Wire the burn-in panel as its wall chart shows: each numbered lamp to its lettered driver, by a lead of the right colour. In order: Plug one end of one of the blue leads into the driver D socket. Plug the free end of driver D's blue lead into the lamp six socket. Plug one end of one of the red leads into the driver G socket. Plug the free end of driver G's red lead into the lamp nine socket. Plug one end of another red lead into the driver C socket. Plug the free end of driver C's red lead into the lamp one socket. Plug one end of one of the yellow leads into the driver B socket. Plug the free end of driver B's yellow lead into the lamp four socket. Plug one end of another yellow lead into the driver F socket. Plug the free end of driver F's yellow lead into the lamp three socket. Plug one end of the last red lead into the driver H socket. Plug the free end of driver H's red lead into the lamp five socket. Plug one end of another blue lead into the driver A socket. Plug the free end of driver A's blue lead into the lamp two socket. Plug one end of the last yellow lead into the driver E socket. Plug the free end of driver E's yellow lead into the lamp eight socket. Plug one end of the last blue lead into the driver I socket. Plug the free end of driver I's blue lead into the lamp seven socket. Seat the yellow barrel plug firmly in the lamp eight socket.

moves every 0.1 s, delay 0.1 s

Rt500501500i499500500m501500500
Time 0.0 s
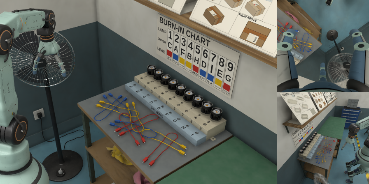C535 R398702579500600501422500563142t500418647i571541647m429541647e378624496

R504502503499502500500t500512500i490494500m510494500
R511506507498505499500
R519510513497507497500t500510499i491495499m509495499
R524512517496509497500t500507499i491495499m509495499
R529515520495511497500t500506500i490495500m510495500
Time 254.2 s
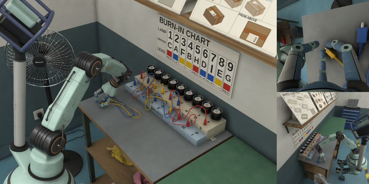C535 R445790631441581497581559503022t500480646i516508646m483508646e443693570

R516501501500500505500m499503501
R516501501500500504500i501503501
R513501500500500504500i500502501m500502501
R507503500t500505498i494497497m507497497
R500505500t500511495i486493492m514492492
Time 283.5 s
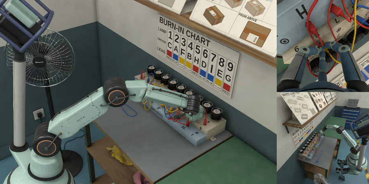C535 R574772577522575562518434573003t500499642i512507646m488505646e476703529

R502505502
R502501502499500501500
R502500502
hold
hold
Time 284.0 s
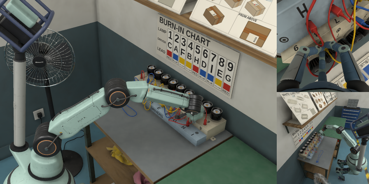C535 R574771577521576562518435574003t500498643i512505646m488504646e476703529

Rt500510493i476488484
Rt500505496i482491489m518493489
Rt500493501i494498496m506499496
Rt500486503i502503500m498505500
Rt500485504i503504501m497506501
Rt500489503i503505501m497506501
Rt500496501m497505501
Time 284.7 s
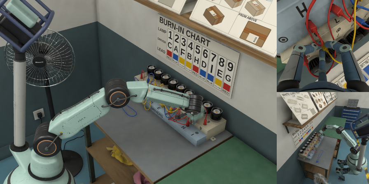C535 R574771577521576562518435573017t500483646i515508646m486508646e477703529

R498495499t500499501
R496490499500501501500t500499501i500499500
R492485501499503503500
R487483504499506506500
R480485508498510510500
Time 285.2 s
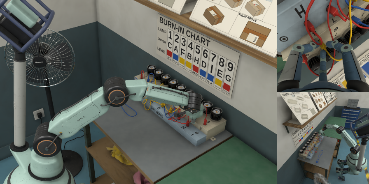C535 R572767577521577561523436573022t500481647i516509647m483511647e473699530

R475487512497512513500m501500500
R471489516497513513500m505500499
R468491519497513513500m509500498
R466493521497513513500m513499497
R467496522497513514500m514497496
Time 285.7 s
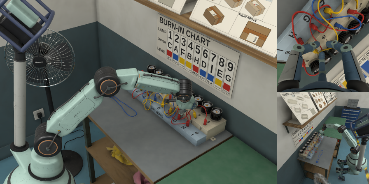C535 R557761584517583553553448566025t500482647i516509647m478512649e463688535

R468498521498512514500
R469499520498512513500m500498500
R469499521497513513500m497499501
R469500521497513513500
R469501521497513514500
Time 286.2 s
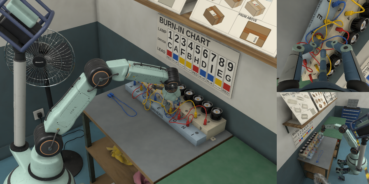C535 R539760596507589546579467552019t500482647i516509647m486508647e455683539

R470501521498512513500
R470502522498513513500
R470503521497513513500
R470504521497513514500
R470504521498513514500
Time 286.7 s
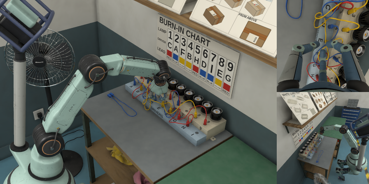C535 R522762607496591541594490531020t500482647i516509647m485509647e450681544

R470505521498513513500
R469505522498513513500
R470505522498513513500
R471506521497513513500
R471507520497513513500
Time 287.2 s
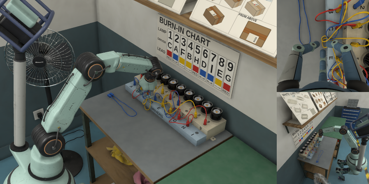C535 R506764619484590539599515506020t500482647i516509647m485509647e447681548

R471507521498513513500
R471507521498513513500
R471508521498513513500
R471509521498512513500
R471510520498512513500
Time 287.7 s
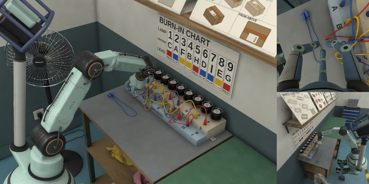C535 R489769630472587540591538481020t500482647i516509647m485509647e446683552

R472511520498513513500
R471512520498514513500
R474512519498513513500
R476512517498513513500
R479512514498513513500
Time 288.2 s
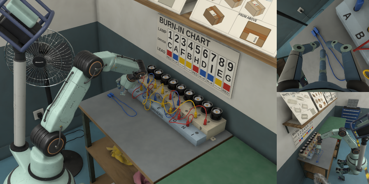C535 R474775641461581545571557459020t500482647i516509647m485509647e445685557

R483512511498513512500
R487512509498511510500
R490510507499508508500
R494506503500504505500
hold
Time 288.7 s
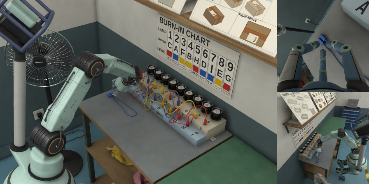C535 R466780647456574550550567445020t500482647i516509647m485509647e445687560

hold
hold
R494501508498500498500t500499500i501501500m498501500
R487503517496499496500
R481504523494498495500
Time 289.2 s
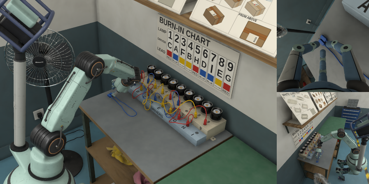C535 R464781649457576549551565444021t500481647i516509647m484509647e444687562

R479506524493498494500
R480508523493499493500
R482511521493499494500
R487513515495499496500
R491514510497499497500
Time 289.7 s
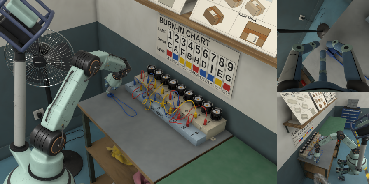C535 R453786661464586537559552438023t500481647i517510647m483510647e439692571

R495512505
R499510501
R504505495502500501500
R508502491503500503500
R511502488504500504500m499503501
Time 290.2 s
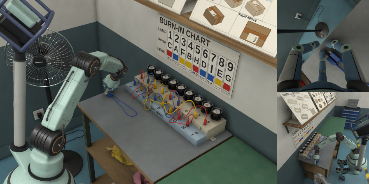C535 R453790661465586537559551438021t500481647i516507646m484507646e440693571

R513502487505500505500i501503501
R513501487505500505500m499504501
R513501487505500505500i501504502m499505501
R511501488504500505500i501505502m499505501
R509502490503500504500t500501500i500503501m500503501
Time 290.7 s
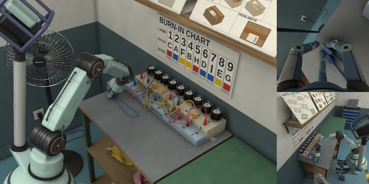C535 R459790655457579544555562443021t500481647i516508646m484508646e445693567

R506504494m501502501
R501505498i499503501
R500504500500500500500
Rt500506500i495502501m505501501
Ri495500501m505500501
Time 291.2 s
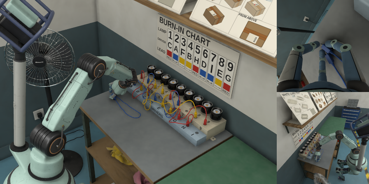C535 R461791653456577546553564445019t500482647i516506646m484506646e446693567

Rt500506499i495500500m505500500
Rt500506500i500503500m501503500
Rt500505500
Rt500501500i497502500m502502500
Rt500506496i488496495m511496495
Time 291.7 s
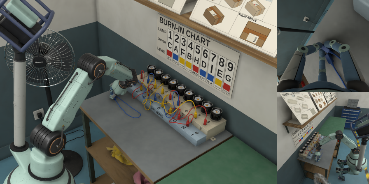C535 R461791653456577546553564445011t500490647i514505646m486505646e446693567

Rt500512492i479491489m520491489
Rt500518488i474488483m526488483
Rt500516490i475489484m525489484
Rt500514492i476491484
Ri475491484m525490484
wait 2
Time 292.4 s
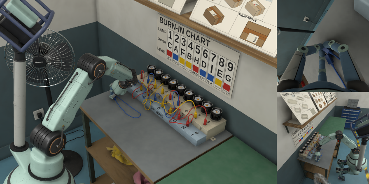C535 R461791653456577546553564445005t500494644i512503646m488503646e446693567

Rt500510495i481493489m520492489
Rt500503498i493498497m507497497
Rt500499500i501500500m499500500
Rt500497500i503502500m498502500
Rt500496500i503502500m497502500
hold
Ri502502500m497502500
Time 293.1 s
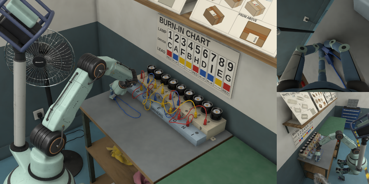C535 R461791653456577546553564444011t500490644i515503646m485504646e446693567

Rm497503500
R500500499t500499500i502503501
R503495497i503503501m497503501
R506489493501500501500
R509483490i500501500m500500501
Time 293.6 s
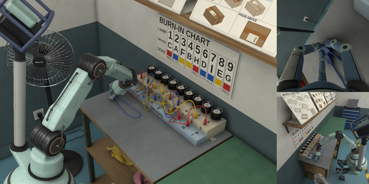C535 R462790652455577546553564445017t500488644i517506646m482506645e447692565

R510480489502500501500t500499500i499499500m501499500
R509482491t500497501i498500500m502500500
R507487493501500501500t500496501i499502500m502502500
R504493497t500496502
R502498499500500501500i500502501m501502501
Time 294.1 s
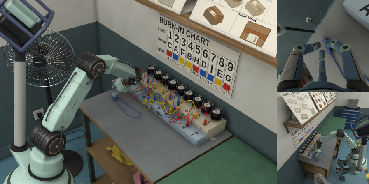C535 R466781648454575548552567446018t500485645i516507646m484507646e446689561

hold
Rt500499500
R499502500
R498510504500497500500
R496518509500495500500
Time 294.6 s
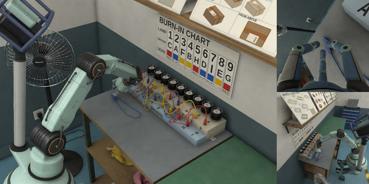C535 R466782648454574548552567446020t500482646i516508647m484509647e447690562

R495520510500495500500
R494518507500496500500
R496514504
R498513502m498506502
R499510501t500504500i495498500m502505503
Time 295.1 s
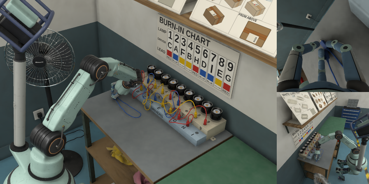C535 R464790651450574544555567450016t500482646i516508647m488499643e449696567

R499507501
Rt500504500i495499500
Rt500504500i500502500m503508504
Rt500505500m499511503
Rt500505500m499511503
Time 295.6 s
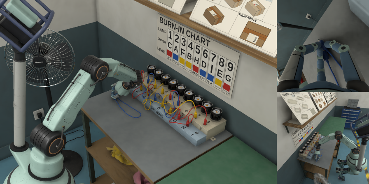C535 R464790651450574544555567450010t500487647i514506647m490495644e450696567

Rt500506500
Rt500506499
Ri499501500
Rt500509495i490496495m508505499
Rt500515491i481491489m516500493
Rt500520487i476487484m522497487
